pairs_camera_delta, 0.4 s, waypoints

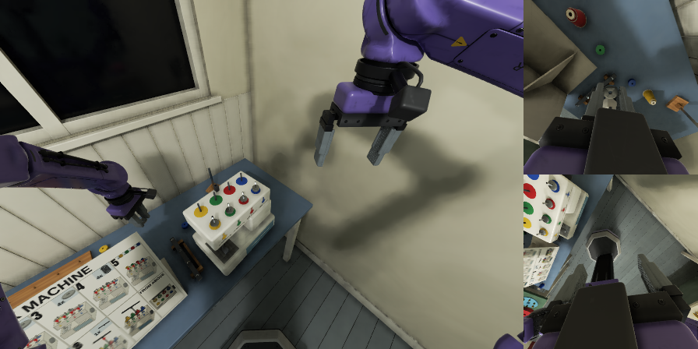R 160 -33 326, 0 73 68, 100 -2 2, 94. L -427 161 620, -1 73 68, 9 -68 73, 26. Base. Camera 1466, 0 -73 -68

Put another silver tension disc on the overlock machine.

R: position x=+0 y=+0 z=+0 | L: position x=+148 y=-82 z=-24 rotation rx=-0.4 ry=+11.6 rz=+10.5 grip=-26 | base forward=+0 left=+0 turn_left=+0.0
